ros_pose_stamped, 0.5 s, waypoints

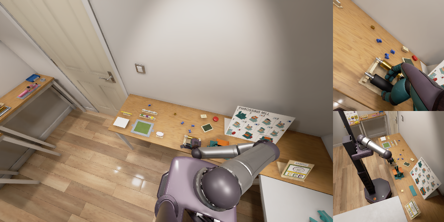R 354 46 842, 0 0 -100, 100 -1 0, 33, tips 15 23 124, 24 71 126, 6 71 125, -10 41 66, -22 39 60. Base. Camera 10 173 1821, 53 16 -83, 28 -96 0
pose: {position: {x: 0.3536, y: 0.0461, z: 0.8420}, orientation: {x: -0.710, y: -0.704, z: -0.001, w: 0.001}}
gripper: {position: 0.0335}
thumb: {thumb_x: 0.0147, thumb_y: 0.0226, thumb_z: 0.1245}
index: {index_x: 0.0240, index_y: 0.0708, index_z: 0.1255}
middle: {middle_x: 0.0062, middle_y: 0.0714, middle_z: 0.1252}
ring: {ring_x: -0.0097, ring_y: 0.0406, ring_z: 0.0661}
little: {little_x: -0.0215, little_y: 0.0388, little_z: 0.0600}
base: {forward: 0.0000, left: 0.0000, turn_left: 0.000}

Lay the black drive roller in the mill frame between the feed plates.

pose: {position: {x: 0.3537, y: 0.0457, z: 0.8340}, orientation: {x: -0.709, y: -0.705, z: 0.000, w: 0.001}}
gripper: {position: 0.0089}
thumb: {thumb_x: 0.0186, thumb_y: 0.0565, thumb_z: 0.1123}
index: {index_x: 0.0220, index_y: 0.0527, index_z: 0.1204}
middle: {middle_x: 0.0053, middle_y: 0.0541, middle_z: 0.1191}
ring: {ring_x: -0.0097, ring_y: 0.0406, ring_z: 0.0631}
little: {little_x: -0.0205, little_y: 0.0388, little_z: 0.0570}
base: {forward: 0.0000, left: -0.0001, turn_left: 0.000}
